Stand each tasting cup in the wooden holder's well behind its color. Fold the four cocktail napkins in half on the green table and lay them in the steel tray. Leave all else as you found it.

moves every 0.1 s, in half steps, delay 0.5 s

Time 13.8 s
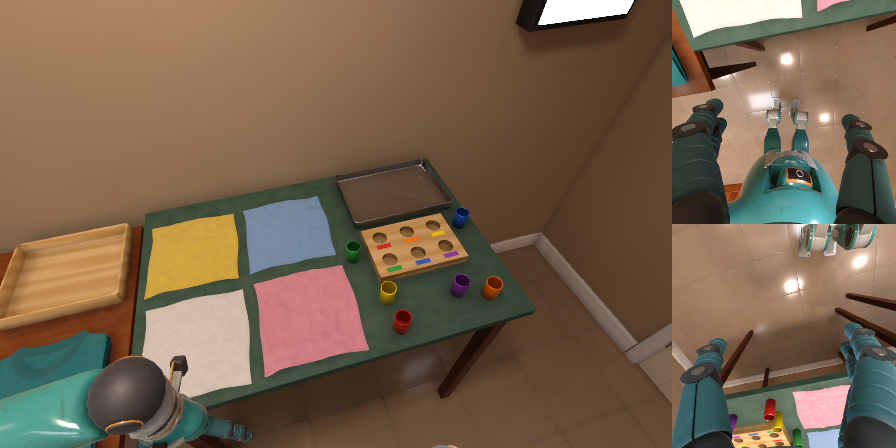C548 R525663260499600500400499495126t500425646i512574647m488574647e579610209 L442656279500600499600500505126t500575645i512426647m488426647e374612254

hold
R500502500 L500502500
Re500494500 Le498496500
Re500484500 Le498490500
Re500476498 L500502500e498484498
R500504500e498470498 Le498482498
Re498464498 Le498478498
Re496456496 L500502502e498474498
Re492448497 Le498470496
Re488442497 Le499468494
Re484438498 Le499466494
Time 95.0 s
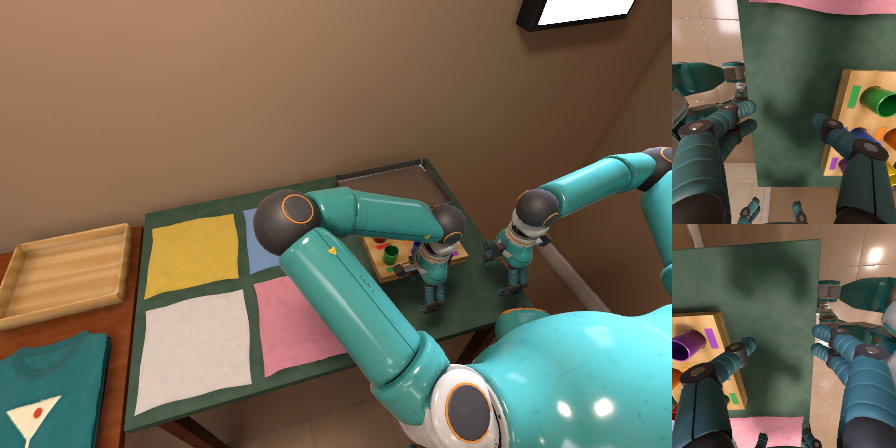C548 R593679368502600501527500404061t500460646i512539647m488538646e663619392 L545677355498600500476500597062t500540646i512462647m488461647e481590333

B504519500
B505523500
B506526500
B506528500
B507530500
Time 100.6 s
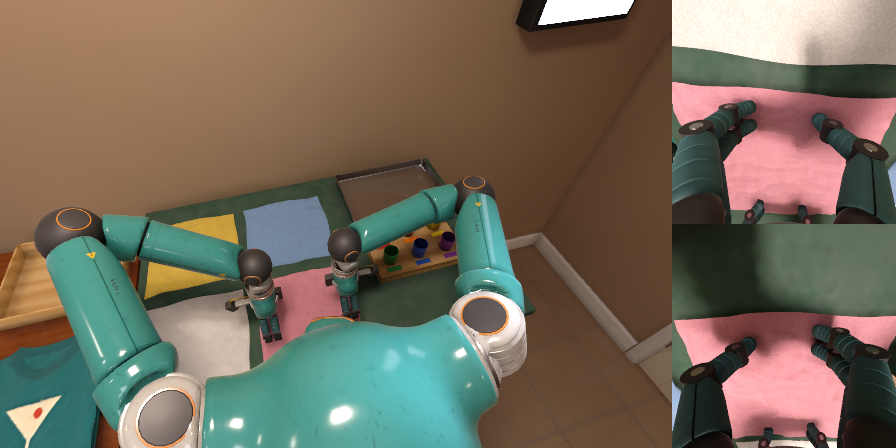C548 R502703365501600501528500404061t500460646i512539647m488538646e572635389 L455703350499600499474501597062t500540646i512462647m488461647e393605340

Rt500505500i500495500 L500504500t500495500m500505500
R500504502t500505500i500495500m500495500 Lt500495500i500505500m500505500
Rt500505500i500495500m500495500 Lt500495500i500505500m500505500
Rt500505500 Lt500495500i500505500m500505500
Rt500505500m500495500 Lt500495500i500505500m500505500
Rt500505500m500495500 Lt500495500i500505500m500505500
Rt500505500i500499500 Lt500495500i500505500m500505500
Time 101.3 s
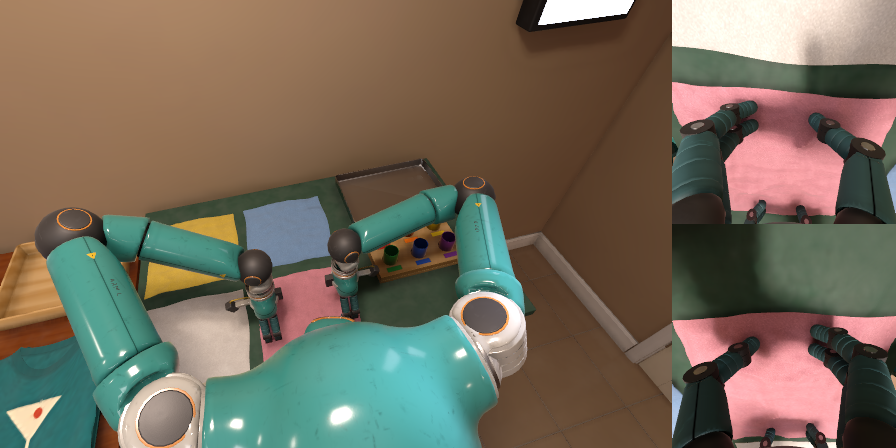C548 R502703365501600501528500404053t500464646i512536647m488535646e572635389 L456703350499600498474501597056t500536646i512463647m488464647e393605340

Rt500505500m500496500 Lt500494500i500505500m500505500
Rt500506500i500499500m500496500 Lt500494500i500505500m500505500
Rt500506500i500499500m500496500 Lt500494500i500506500m500505500
Rt500506499i500499500m500496500 Lt500494500m500506500
Rt500504499i500499500m500496500 Lt500494500i500506500
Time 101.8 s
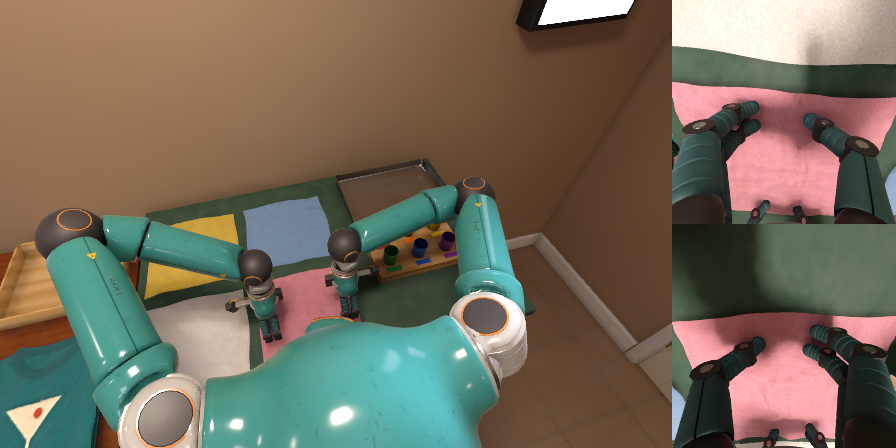C548 R502703365501600500528500404043t500471646i512536647m488528646e572635389 L456703350499600498474502597047t500529646i512465647m488466647e393606340

Rt500501499m500496500 Lt500493499i500506499
Rt500499500m500496500 Lt500493499i500506499m500501499
R500502500m500496500 Lt500493499i500506499
Rm500496500 Lt500494500
Ri500501500m500495500 Lt500495500i500504501m500501500
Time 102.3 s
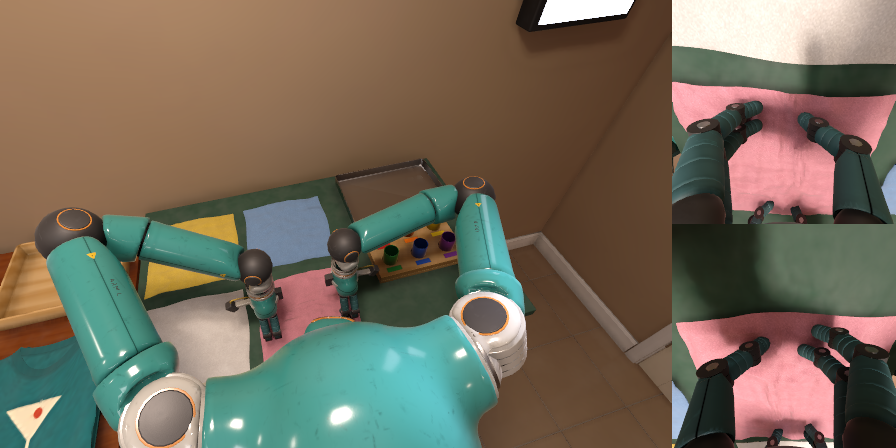C548 R501703365501600501528501404036t500477646i512538647m488522646e572635389 L456703350499600498474501597038t500524646i512470647m488468647e393605340

Rm500495500 Lt500494500i500504501m500500501
Ri500500501m500499500 Lt500494499i500504500
Rt500511497i500491499m500492497 Lt500493499i500506500
Rt500521492i500482497m500484494 L500506498t500493499m500499499
Rt500501501i500497500m500497500 Lt500499500i500506500m500499500
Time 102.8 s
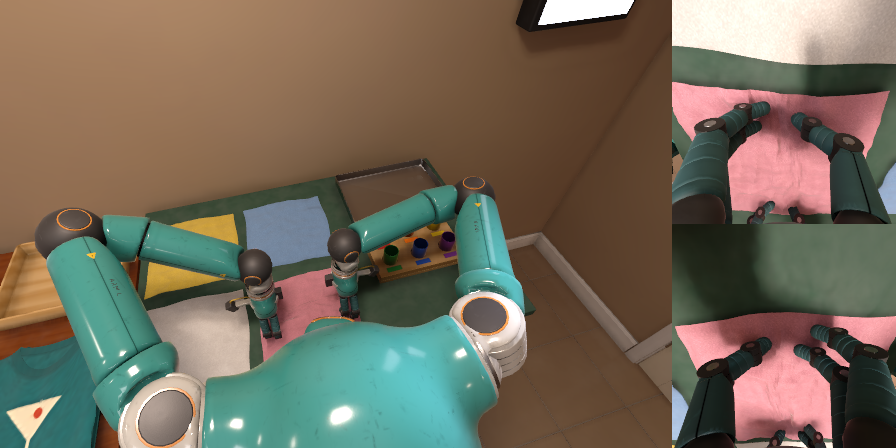C548 R502703365501600500528500404032t500478645i512537646m488518647e572635389 L456703350499600499474501597027t500516646i512478646m488467646e393606340

Rt500498503i500497501m500500502 Li500506499
Rt500497504i500498501m500501503 Lt500493497i500505498m500504499
Ri500497501m500497501 Lt500482491i500513495m500513497
Rt500504500i500496500m500496500 L500506498500500498500t500473485i500518492m500522495
Rt500505500i500496500m500495500 Lt500477486i500518492m500522494
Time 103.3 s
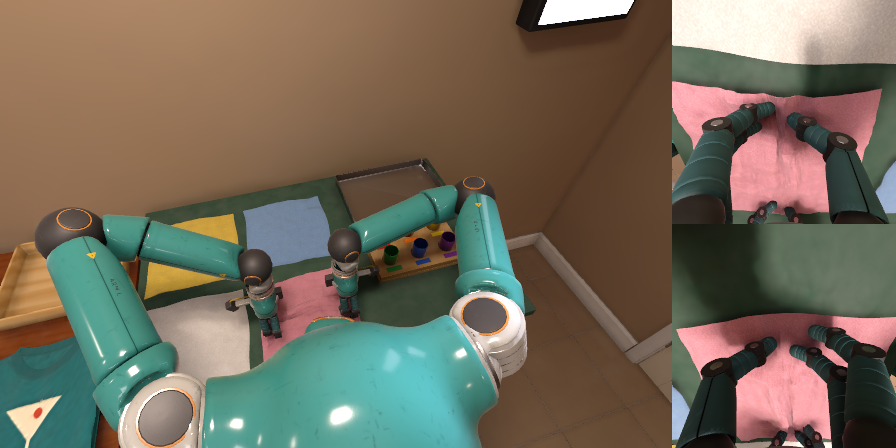C548 R502703365501600500528500404015t500488642i512530646m488510644e572635389 L456703351499600499474501597019t500511646i512482647m488468647e393605340

Rt500505500i500495500m500495500 L498502500t500482489i500518492m500516495
Rt500505500m500495500 Li500519492m500509498
Rt500506500i500495500m500495500 Lt500484491m500509498
Rt500506500i500495500 Lt500484490i500520491m500509497
Rt500501499i500495500 Li500521491m500509497
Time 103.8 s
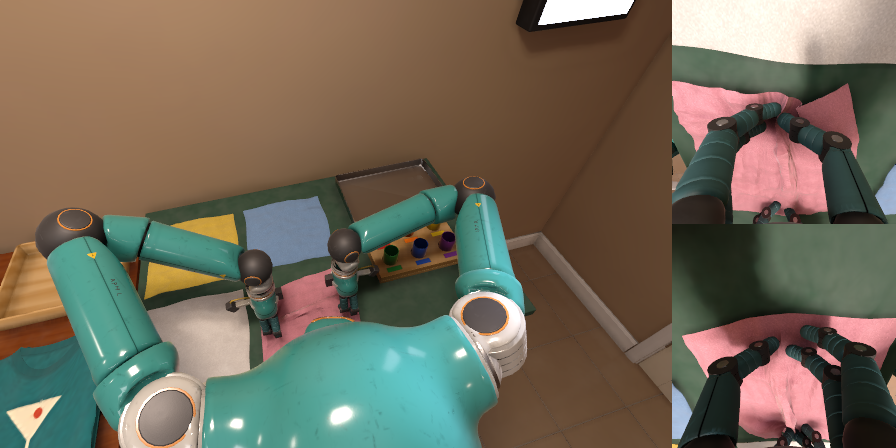C548 R501703365501600501528501404010t500488645i512525646m488507646e572635389 L456703350500600499474501597000t500497640i512489645m488480644e393606340

Ri500495500 Lt500483489i500522490m500510496
Ri500495500
Ri500495500
Ri500495500
Ri500495500 Lt500483488i500523490
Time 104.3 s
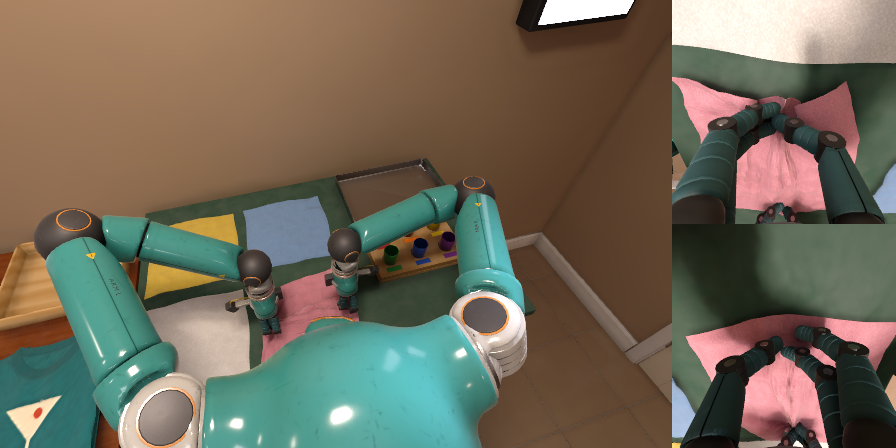C548 R501703365501600501528501404001t500492647i512519646m488502647e572635389 L456703350500600499474501597000t500495640i512488646m488485643e393606340

Ri500494500 Lm500510496
Rt500506498i500495498m500495498
Rt500516492i500487494m500487493 Lt500482488m500510496
R500502502t500525485i500481490m500480488 L498502500
Rt500525484i500483491m500478487
R500500500t500522485i500487493 L498502500m500511496
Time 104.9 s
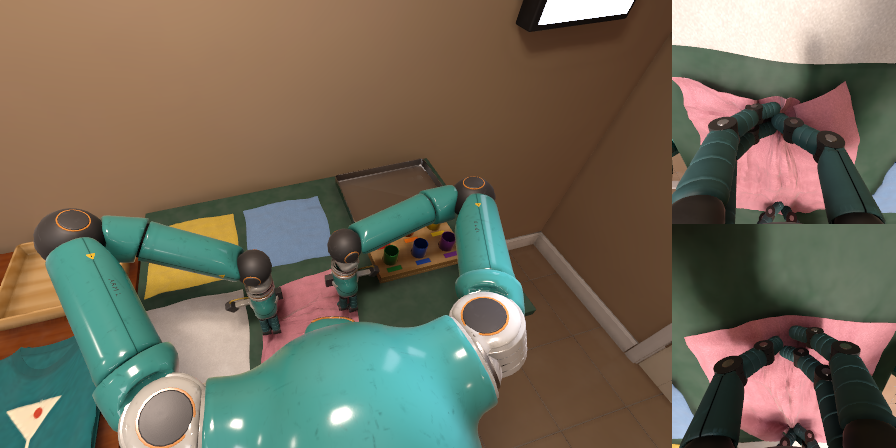C548 R501703365501600501528500404000t500492646i512513647m488501647e572635389 L456703350500600499474501597000t500495641i512488646m488485643e393606340

R500498498t500520487m500480488 L498500500
Ri500487494 Li500524489
R500496500 L500498502t500481487
R500494500
R498490500 L498496500500498500500t500484490i500524488m500509497
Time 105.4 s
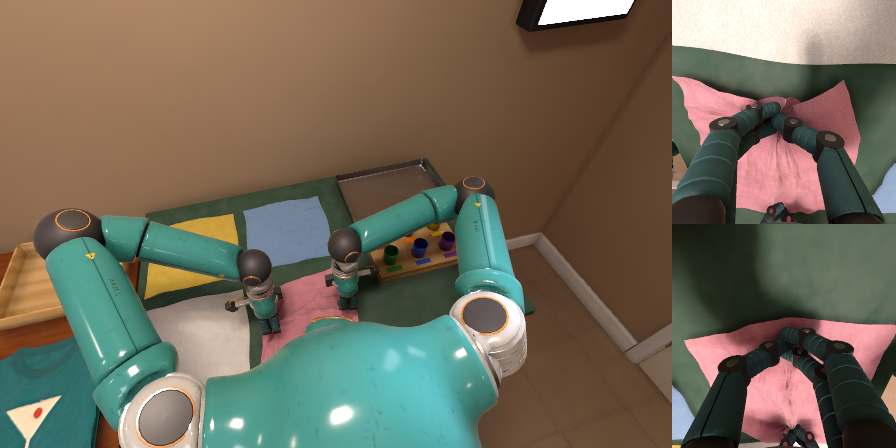C548 R502703365501600501528500404000t500499643i512504643m488499646e572635389 L456703350500600499474501597000t500495641i512488646m488486643e393606340

R498488500t500518488i500488494m500486490 L498490502i500524488
R498486502t500512492i500494497m500491494 L498484502i500524488
R500484502t500506496i500498500m500496497 L498482504t500486489i500525488m500509496
R500484502500498500500t500500499i500503501m500501499 L500482504i500513494m500511496
R498484502t500496501i500506502m500503501 L500484504
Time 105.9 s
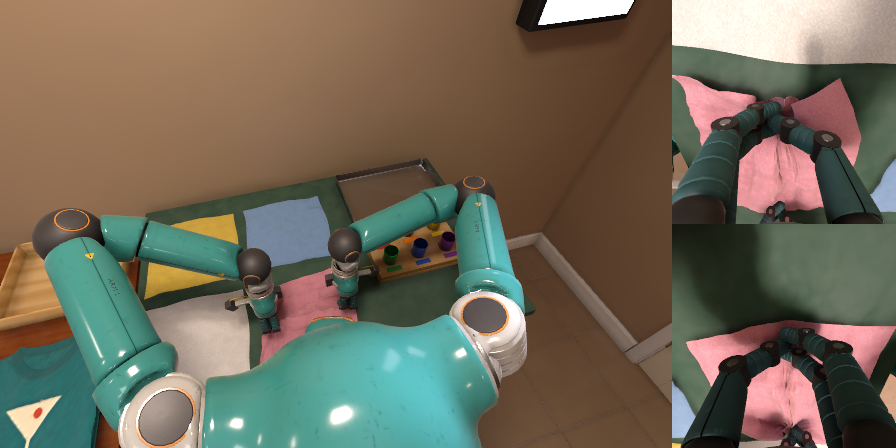C548 R502702365501600501528500404000t500500642i512503643m488498645e572634389 L456702351500600499474501597000t500491639i512489647m488489643e393605340

R498486502t500496501m500503501 L500484502t500489491
R500492502 L498488502
R500498502
R500500500 Li500511493
Rt500497500i500499500m500503500 Lm500511495
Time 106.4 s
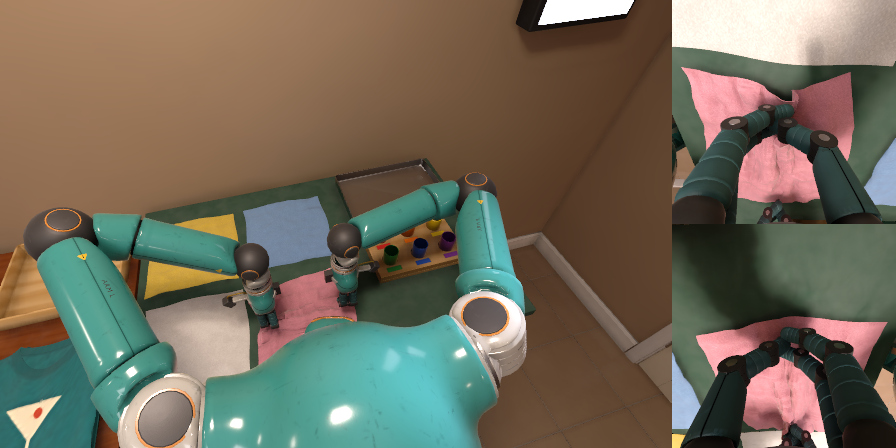C548 R501698365501600501528501404000t500498643i512505644m488501646e572632389 L455698351500600499474501596000t500488639i512502642m488488643e392603338

R500500500t500493502i500503501m500507502 Lt500493495i500507496m500508497
Rt500475505i500518503m500523505 Lt500511503i500487502m500494501
R500500498t500458503i500533502m500537504 L500500498t500538508i500471505m500477504
R498502498t500459500i500536500m500537501 Lt500547507i500464505m500475504
R498502498m500527498 Lt500549507i500465506m500476502
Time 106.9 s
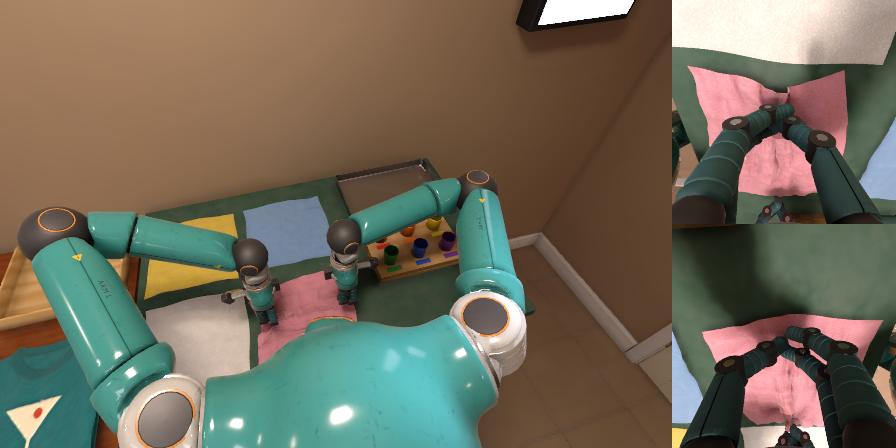C548 R501696366501600501529501404000t500496642i512510646m488502646e572631389 L455696352500600499474501596000t500488639i512503642m488488643e391602337

R498500498t500488498m500518497 L500500498t500525500i500475501m500487500
R498500496t500497499i500505499m500509497 L500498498t500510498
R498500496 L500498498
R498500496 L500500498t500502500
R498500496 L500500498
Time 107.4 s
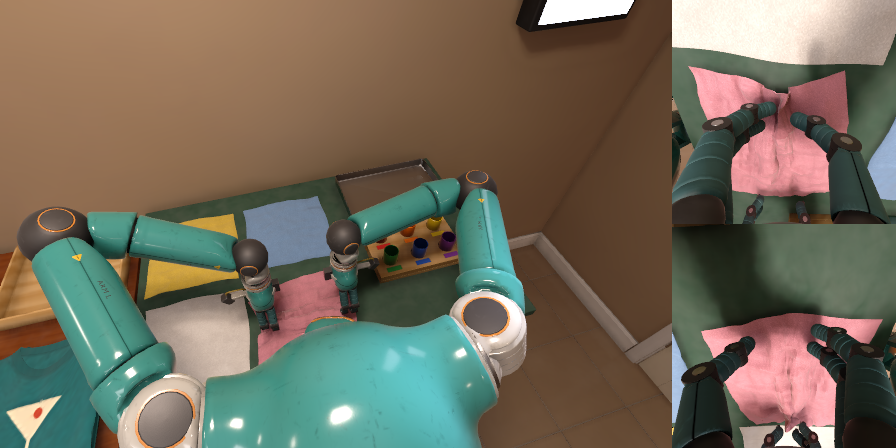C548 R501697365501600501529501404076t500450646i512546648m488543650e571631389 L455696351500600499474501596046t500531647i512472648m488465647e391602337

R498500496 L500500498m500501500
R498502496t500501501m500499500 L500500498i500500499
R498502496 L500500498
R498500496 L500500498
R498500496500502500500 L500500498
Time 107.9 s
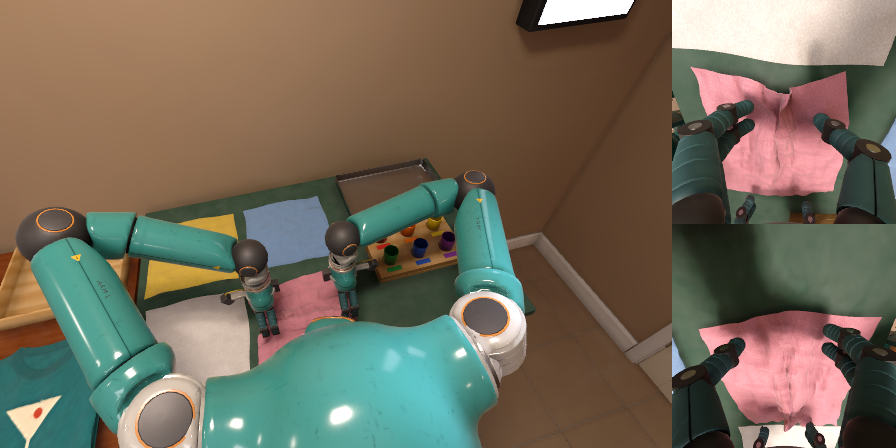C548 R500696365501600501528501404086t500447645i512550647m488551647e571631389 L455696351500600499474501596066t500542645i512459647m488459647e391601337

R498500496 L500500498
L500500498
R498500498 L500498498
hold
hold
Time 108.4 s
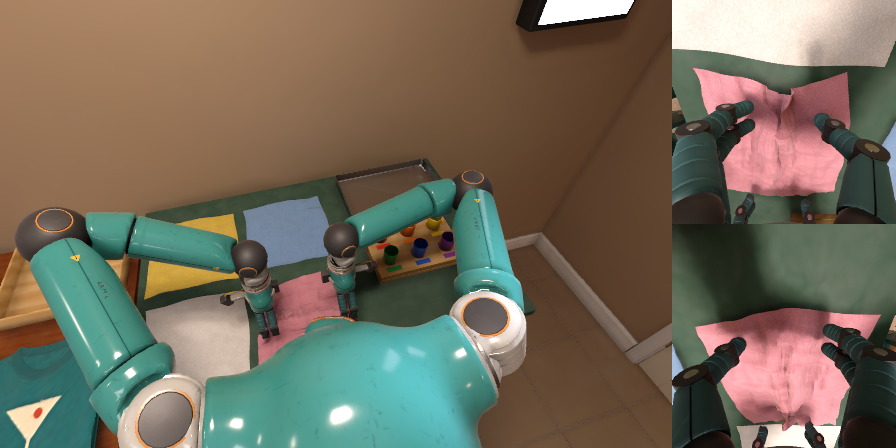C548 R500697364501600501528501404085t500448646i512550647m488551647e569631390 L455695350500600499474501596066t500542646i512459646m488459647e391601337

R500500500
R500500498
R500504498 L500504498
R500510500 L500512498
R500516500 L500518500
R500518500 L500520500
R500518500 L500520500
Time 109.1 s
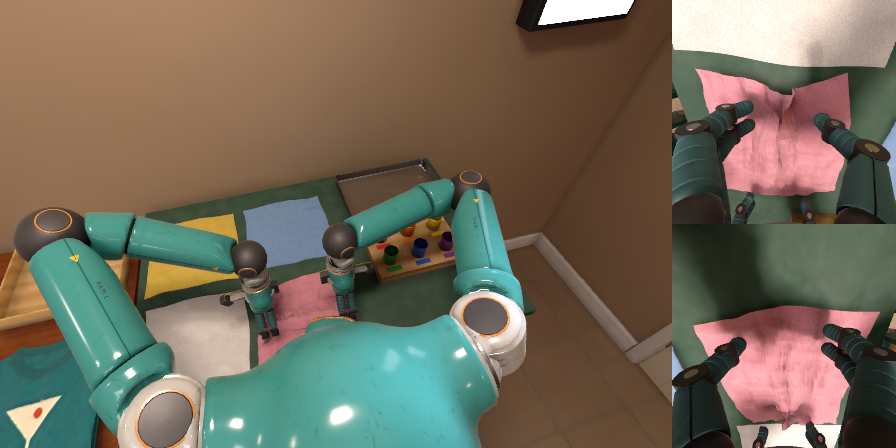C548 R499697363501600501528501404085t500448646i512550647m488551647e569631390 L455695350500600499474501596066t500542646i512459646m488459647e391601337

R500514500 L500516500
R500510500 L500512500
R500508500 L500510500
R500508500 L500510500
R500508500 L500508500
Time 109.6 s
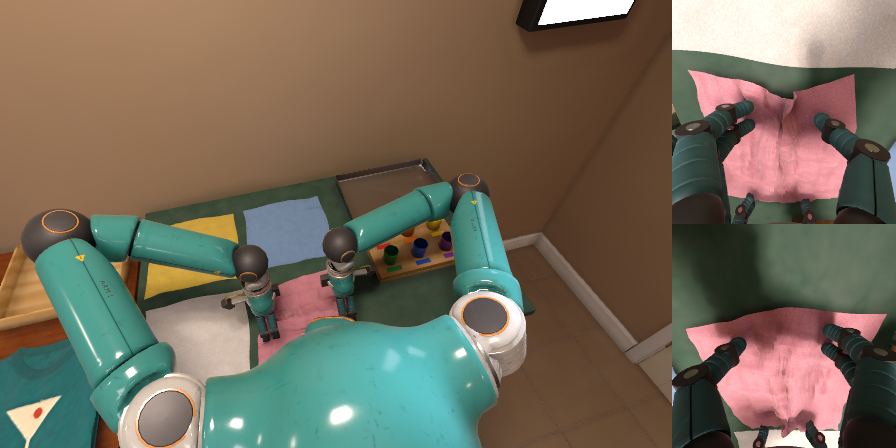C548 R499700363501600501528501404085t500448646i512550647m488551647e568634390 L455699350500600499474501596066t500542646i512459646m488459647e391604338

R498506500 L500506500
hold
hold
R500500500
Lm500500499
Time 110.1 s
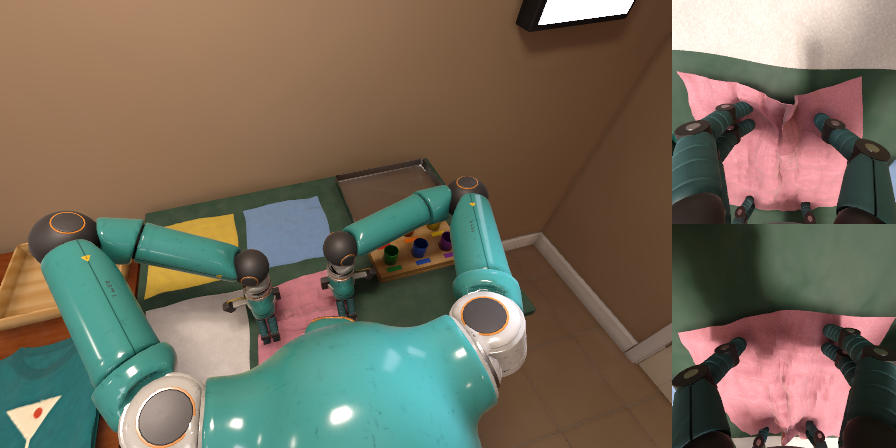C548 R499703363501600501528501404085t500448646i512550647m488551647e568635390 L455702350500600499474501596066t500542646i512459646m488459647e391606339

Rt500508500i500492500m500492500 Lt500492500i500509501m500508500
Rt500511500i500488500m500488500 Lt500488500i500512500m500512500
Rt500510500i500488500m500488500 Lt500488500i500512500m500512500
Rt500506500i500488500m500488500 Lt500499500i500502500m500501500
Rt500504500i500495500m500495500 Lt500495499i500504499m500504499
Rt500504500i500495500m500495500 Lt500492498i500506499m500506499
Rt500505500i500495500
Rt500501500i500499500m500499500 Li500505499m500505499
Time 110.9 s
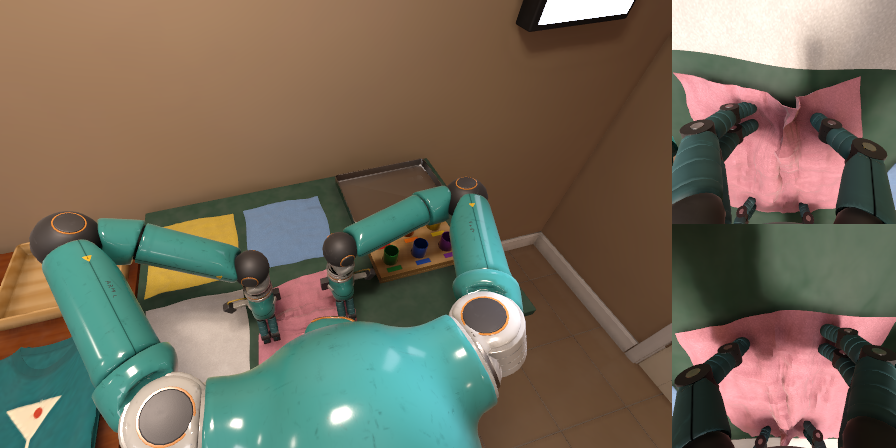C548 R499703363501600501528501404069t500456646i512543647m488542647e568636390 L455703350500600499474501596050t500534646i512467647m488467647e391606339

Rt500505499i500495499m500496499 Lt500496500i500504500m500504500
Rt500502500i500496500m500499500 Lt500501501i500500501m500500501
Rt500503500i500498500m500498500 Lt500503502i500498501m500498501
Rt500501500i500498500m500501500
Rt500499500
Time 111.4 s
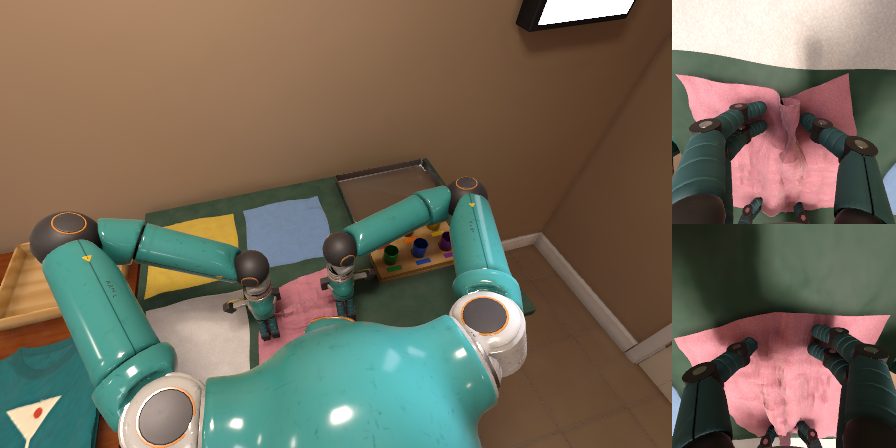C548 R499703363501600501528501404055t500463646i512537647m488534647e568636390 L455703350500600499474501596034t500525644i512474646m488474646e391606339

Rt500499500 Lt500501500
Ri500498500
Rt500504500i500496500m500497500 Lt500496500i500503500m500503500
R500500500498500500500t500512500i500488500m500488500 Lt500495500i500505500m500505500
R500502500496500498500t500512500i500488500 Lt500495500
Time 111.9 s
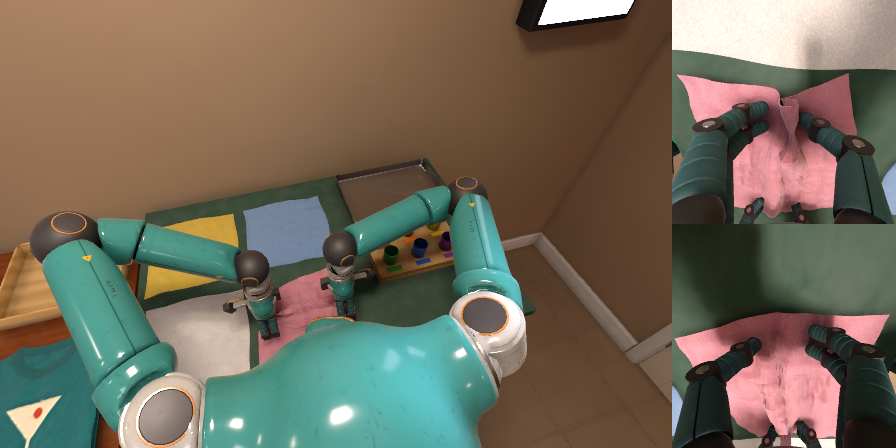C548 R499703363501600501528501404049t500467646i512534647m488532647e568636390 L455703350500600499474501596034t500526646i512475646m488475646e391606339

Rt500502500i500498500m500499500 Lt500495500i500505500m500505500
R500502500t500506498i500496499m500496499 Lt500495500i500505500m500505500
Rt500509498i500495499m500495499 Lt500495500i500505500m500505500
Rt500508498i500494499 Lt500494500i500505500m500505500
Lt500494500i500505500m500505500
Rt500503499i500495499m500497499 Lt500494500i500505500m500505500
Rm500497500 Lt500494500i500505500m500505500
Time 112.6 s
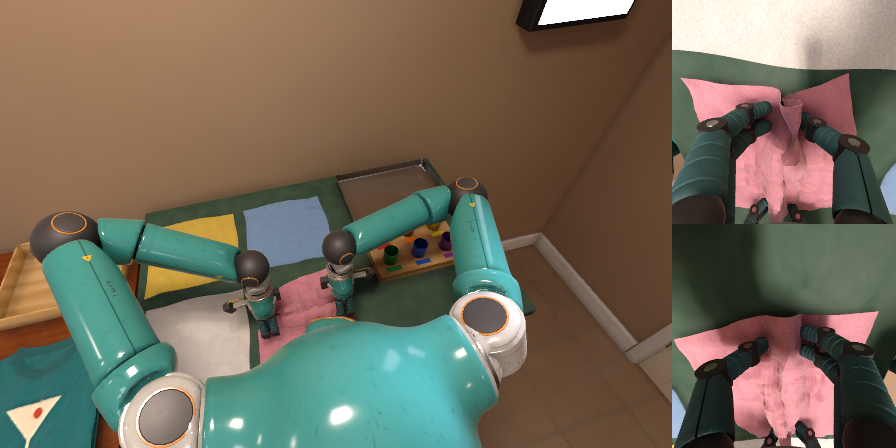C548 R499703363502600499528499404032t500475646i512524647m488523646e568636390 L455703350500600499474501596024t500521646i512479646m488480646e391606339

Rt500502500 Lt500494499i500505500m500505500
Rt500500501i500499500m500499500 Lt500493499i500505500m500505500
Rt500499501 Lt500494500i500506500m500505500
Ri500501501m500501501 Lt500494500i500506500m500506500
Rt500499501 Lt500499499i500507499m500507499
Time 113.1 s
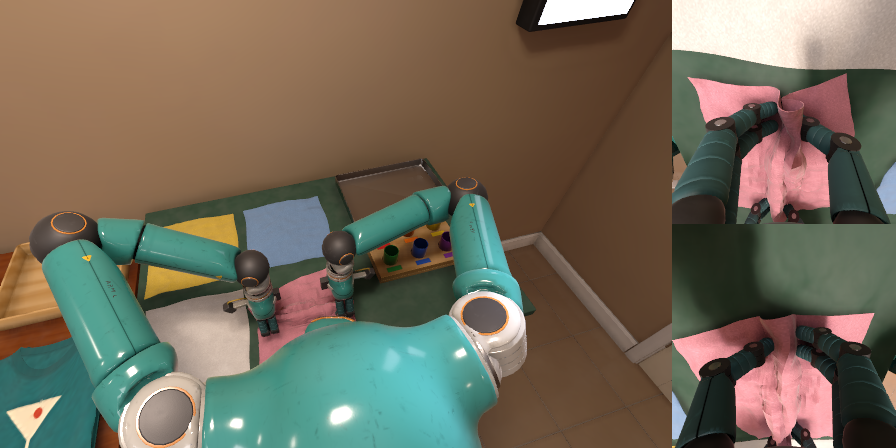C548 R499703363502600499528499404019t500483643i512520646m488519645e568636390 L455702350500600499474501596010t500514646i512486647m488487647e391606339

Li500504498m500508498
Rt500499501 Lt500493497i500506497m500505497
Lt500488496i500507497m500506497
Lt500487496i500508497m500506497
hold
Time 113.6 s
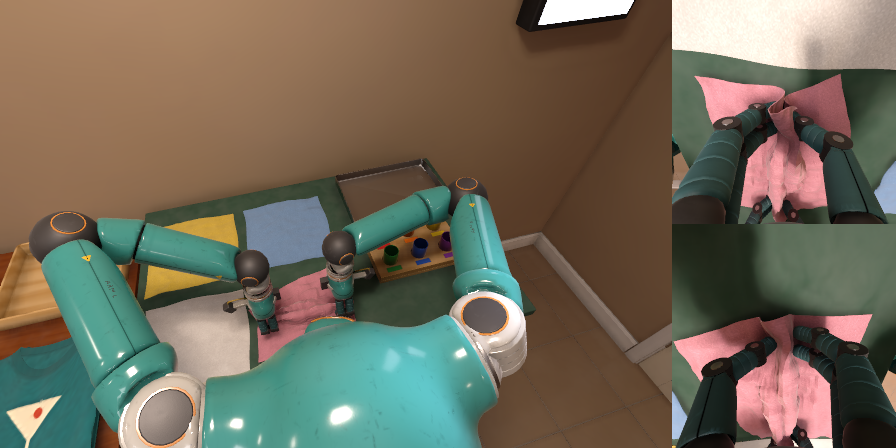C548 R499703363502600499528499404016t500484644i512518646m488517646e568636390 L455702350500600499474501596001t500509647i512490648m488491648e391606339

hold
hold
hold
R498498502502500500500 L498504502t500491496i500507497m500506497
R496496502t500495500i500503500m500504500 L496504504t500502498i500497499m500496499
R496494502504500502500t500489500i500509500m500509500 L497504506t500520500i500481500m500479500
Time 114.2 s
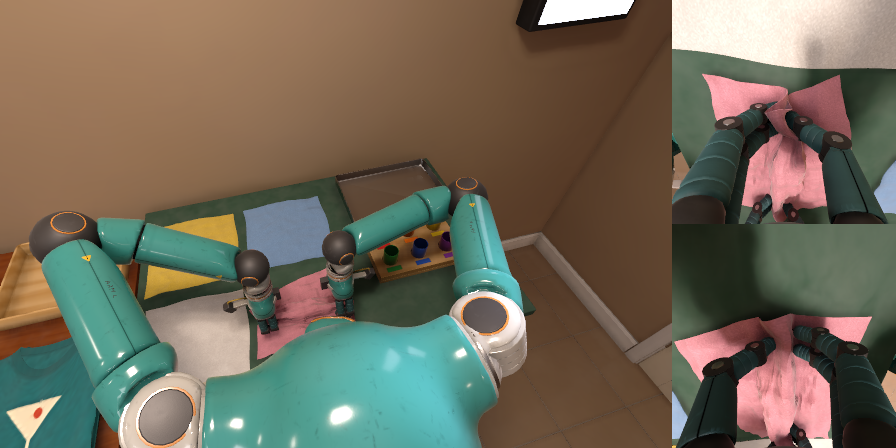C548 R499703363502600499528499404017t500484645i512518646m488518646e568636390 L455702350500600499474501596000t500508647i512491648m488494647e391606339

R496494504t500487500i500511500m500512500 L497504508t500530500i500477500m500471500
R498496504t500490500i500509500 L499500506t500528500i500475500m500473500
R498500504 L499502506t500524499i500478499m500480499
R499500506 L499502506t500516498i500483498m500490499
R497500506 L499500506t500504499i500487498m500497499
R497500506 L499500506t500497500i500495499
R499500506 L497500508t500496500i500503500m500502500
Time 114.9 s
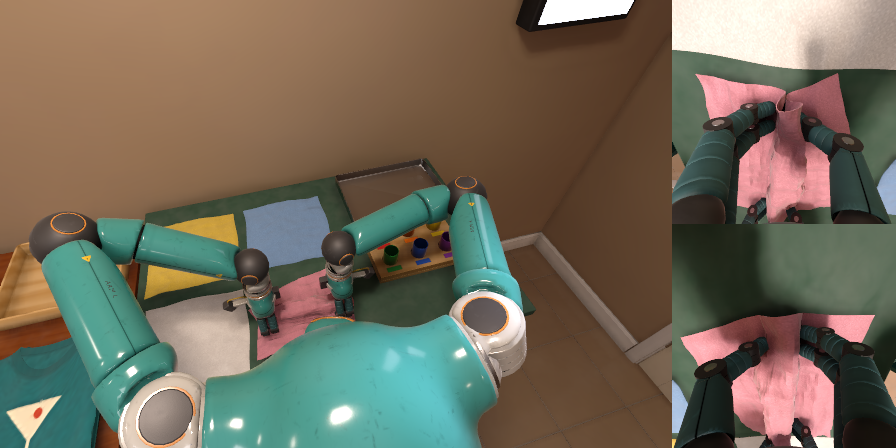C548 R498702363501600502528501404034t500474645i512525646m488525647e568635390 L454702351500600499474501596027t500522646i512478647m488478647e391606339

R499500506 L497500506t500494500i500509501m500505500
R499500506 L499500506t500499500i500501501m500501500
R498502504 L499500506t500495500i500503501m500503500
L499500506t500501500m500498500
R500504500 L499500506t500501500
